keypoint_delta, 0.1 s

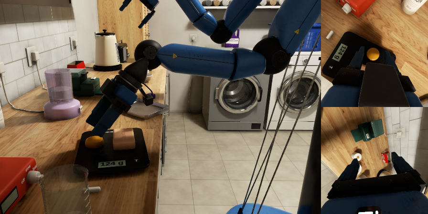R -121 19 1205, -67 74 5, -73 -67 12, 94. L -165 268 632, -61 74 -28, -44 -2 90, 58. Camera 338, 0 33 94, 100 1 0

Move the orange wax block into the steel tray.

R500500500 L495482516514513472553516487
